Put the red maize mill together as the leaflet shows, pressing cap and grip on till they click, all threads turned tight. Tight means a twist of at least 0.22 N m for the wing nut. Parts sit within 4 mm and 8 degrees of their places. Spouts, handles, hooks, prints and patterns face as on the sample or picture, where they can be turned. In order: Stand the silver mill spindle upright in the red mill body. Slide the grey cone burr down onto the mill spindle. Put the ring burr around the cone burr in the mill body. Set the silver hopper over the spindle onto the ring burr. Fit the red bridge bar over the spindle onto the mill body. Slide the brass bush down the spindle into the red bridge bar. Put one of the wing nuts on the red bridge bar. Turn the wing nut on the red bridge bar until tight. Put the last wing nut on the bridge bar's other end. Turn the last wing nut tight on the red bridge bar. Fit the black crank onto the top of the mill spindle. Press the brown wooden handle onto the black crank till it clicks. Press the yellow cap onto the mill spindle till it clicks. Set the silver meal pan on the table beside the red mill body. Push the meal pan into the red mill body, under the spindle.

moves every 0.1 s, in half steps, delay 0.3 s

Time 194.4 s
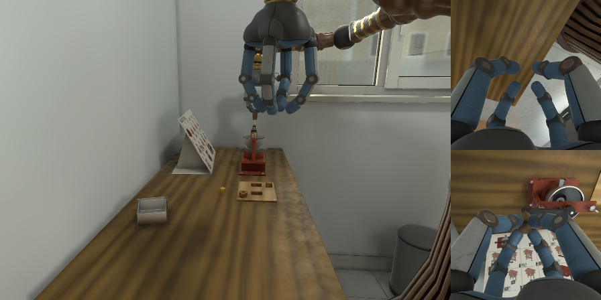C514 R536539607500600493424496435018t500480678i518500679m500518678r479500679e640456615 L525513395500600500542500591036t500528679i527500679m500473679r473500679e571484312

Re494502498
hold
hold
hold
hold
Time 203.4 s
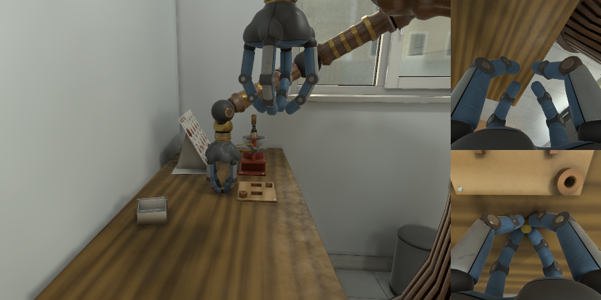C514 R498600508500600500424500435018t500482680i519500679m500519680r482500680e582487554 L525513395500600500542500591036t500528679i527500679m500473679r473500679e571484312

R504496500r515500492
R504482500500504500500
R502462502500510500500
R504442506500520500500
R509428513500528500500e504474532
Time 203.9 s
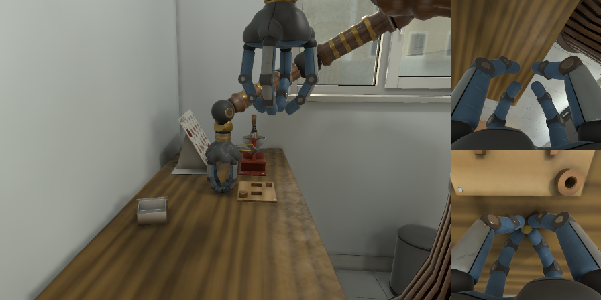C514 R498600508500600500424500435015t500484679i518501678m500518679r483500679e582487555 L525513395500600500542500591036t500528679i527500679m500473679r473500679e571484312

R520424534498536500500e514472551
R528424554498542500500e527474564
R537432571500544498500e539480569
R541436577500544498500e543482567
R542442579500544498500e548486564
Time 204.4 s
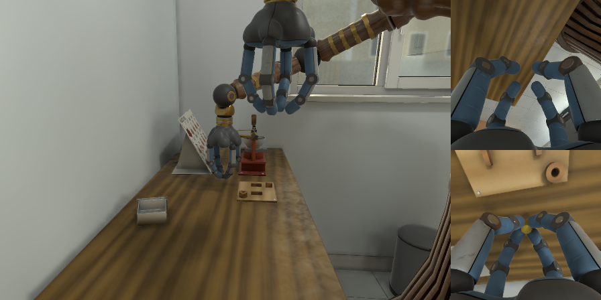C514 R501583513499600500410500457015t500484679i518501678m500518679r483500679e587480569 L525513395500600500542500591036t500528679i527500679m500473679r473500679e571484312

R540444579500544498500e552486560
R540444579498544498500e552486556
R542444581500542498500e554484554
R542446581500542498500e553484550
R542444579500544500500e553484546
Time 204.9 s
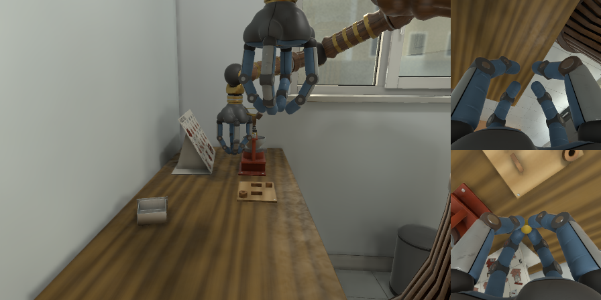C514 R510568532499600500400499493015t500484679i518501678m500518679r483500679e598477584 L525513395500600500542500591036t500528679i527500679m500473679r473500679e571484312

R542444581500544498500e553484542
R542444581500544498500e551484538
R540446579500544500500e552484536
R542450579500542500500e552484532
R540458579500540498500e550486528
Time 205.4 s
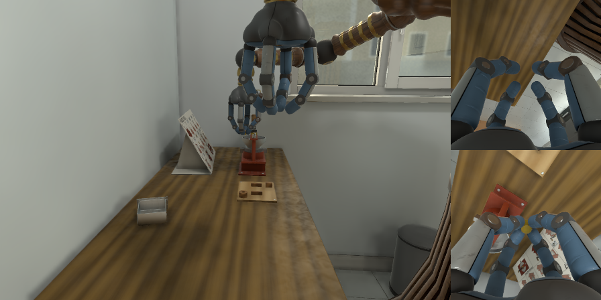C514 R522551556500600500407500538015t500484679i518501678m500518679r483500679e618472601 L525513395500600500542500591036t500528679i527500679m500473679r473500679e571484312

R537474571500536498500e543492521
R525508548500530498500
R512534523500526500500
R506540506500516500500t500509496i488499494r514502493
R504530500
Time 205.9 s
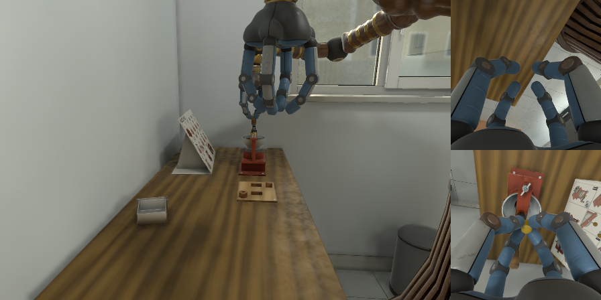C514 R532541576500600500428500569015t500484679i518501678m500518679r483500679e632470608 L525513395500600500542500591036t500528679i527500679m500473679r473500679e571484312

R502516500502502500500
hold
R504498498500500500500
hold
R502500500
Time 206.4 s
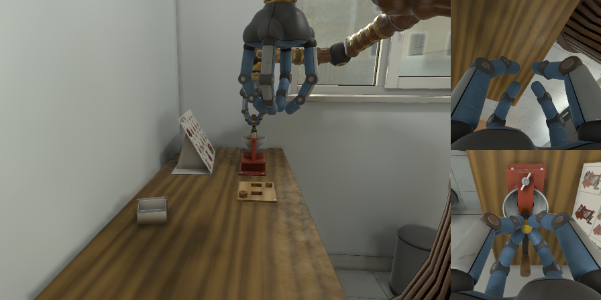C514 R532549578500600500435500576015t500483679i518500678m500518679r484500679e633474607 L525513395500600500542500591036t500528679i527500679m500473679r473500679e571484312

R504506500
R506510500502500500500
R506512500t500509495m500485492r513500492
R504512500
R504510500
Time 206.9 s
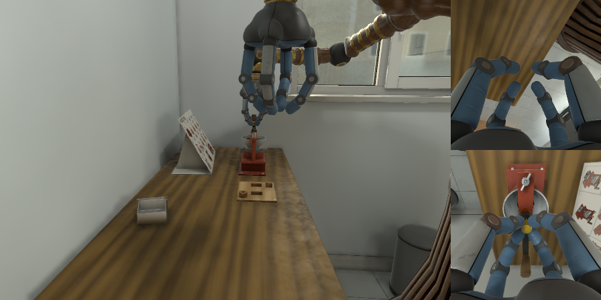C514 R532549578500600500435500576015t500484679i518500678m500518679r484500679e633475607 L525513395500600500542500591036t500528679i527500679m500473679r473500679e571484312

R502508500
R502504500
hold
hold
R504502500t500512493i483500490m500480489r517500491
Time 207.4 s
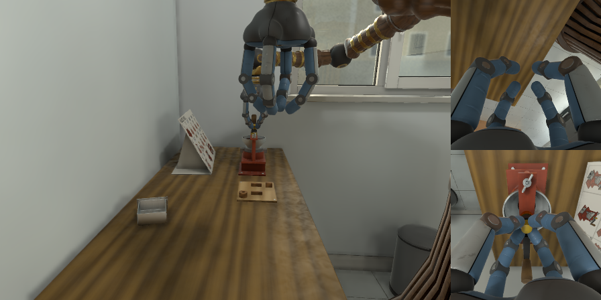C514 R533552578500600501435499576015t500484679i519500679m500518679r484500679e633476606 L525513395500600500542500591036t500528679i527500679m500473679r473500679e571484312

R504506500t500522486i469500479m500467477r530500479
R502510500t500530478i458500466m500456464r542500466
R502514500t500530478e494500498
R502516500r541501467
R504520500
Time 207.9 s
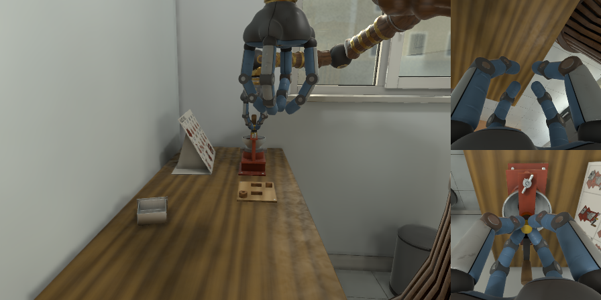C514 R533553578500600501435499576014t500484678i518500678m500517679r484500678e633477606 L525513395500600500542500591036t500528679i527500679m500473679r473500679e571484312

R504524500t500528480m503457465
R504526500t500529479m502457465r541500466
hold
hold
R504510500
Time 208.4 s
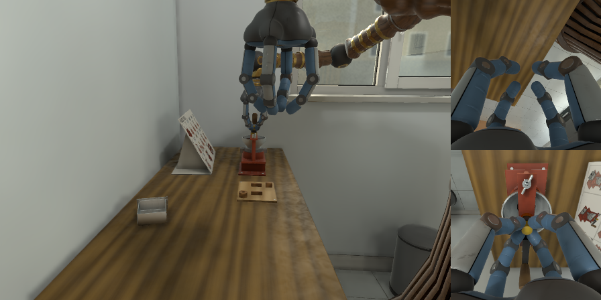C514 R533554578500600501435499576012t500486677i517501677m498517678r486500677e633477606 L525513395500600500542500591036t500528679i527500679m500473679r473500679e571484312

R504496498
R502488498
R504484498
R504484498
hold
hold
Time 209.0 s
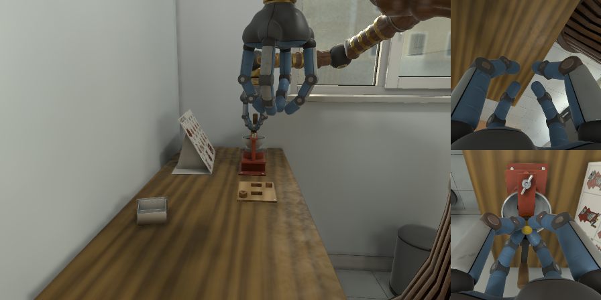C514 R533554578500600501435499576012t500485677i517501677m498517678r485499678e633477606 L524513396500600500542500591036t500528679i527500679m500473679r473500679e571484312

hold
R502504498500490500500
R502512496500484500500
R502510496500488500500
hold
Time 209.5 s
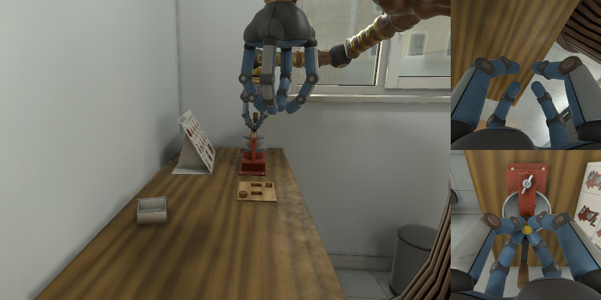C514 R533553578500600501435499576012t500485677i517501677m498517678r485499678e633476606 L525513395500600500542500591036t500528679i527500679m500473679r473500679e571484312

hold
hold
R502500498t500516490i477499486m502476485r523501485 L499520512500504502500t500503500i504500500m500496500r496500500
Rt500501500i499500500m500499500r501500500 L496544526500510502500
Rt500499500i501500500m500501500r499500500 L495560536498520504500
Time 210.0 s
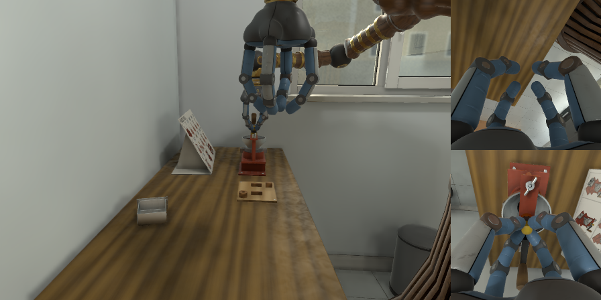C514 R533554577500600502429499571012t500486677i517501677m497517678r485499678e633477606 L525513395500600500542500591036t500528679i527500679m500473679r473500679e571484312

R502500500t500499500i501500500 L495568540498530506500
R504498500t500499499i502500499m500501499r500500499 L495572540497534508500
R504492498t500498499i502500499m500501499r499500499e496492502 L495572540499534508500
R504476498t500494499i506499500m501504499r494500499e494482506 L495572542499534508500
R502458502t500494501i505499501m502504500r493500500 L495572542499534508500e504544526
